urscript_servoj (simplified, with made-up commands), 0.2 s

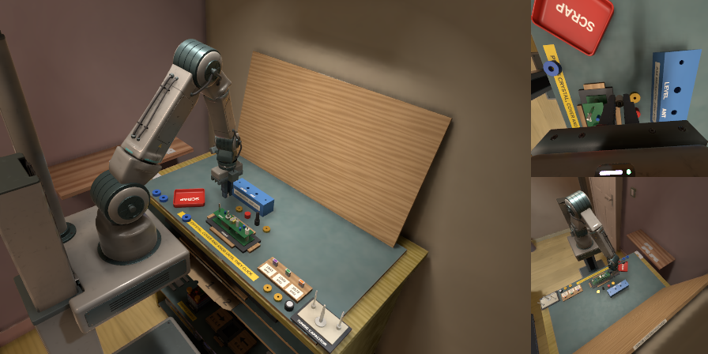R joints 0 35 16 122 -21 25 -60, 470 97 912, 0 0 -100, 100 3 0, 12. Torso joints 596. Base. Camera -179 -739 1700, 59 58 -56, 73 -68 7
servoj([0.0026, 0.6149, 0.2763, 2.1293, -0.3687, 0.4390, -1.0411])
rq_move(226)
set_torso([0.596])
set_base([0.000, 0.000, 0.0000])

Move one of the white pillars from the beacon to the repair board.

servoj([-0.0674, 0.7787, 0.2237, 2.0004, -0.4048, 0.3976, -0.9986])
rq_move(233)
set_base([0.000, 0.000, 0.0002])
